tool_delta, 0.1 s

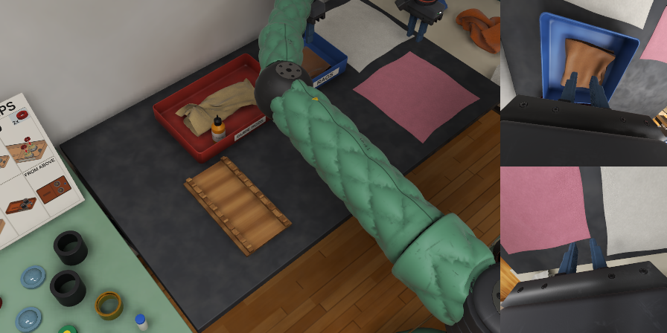R 491 1008 1221, 3 100 -4, -62 4 78, 24. L 159 984 1186, 8 99 -10, 62 -12 -78, 24. Base. Camera 1091, 0 81 59, 100 0 0

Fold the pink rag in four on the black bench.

R499500503 L513532499502500500500 B500500500
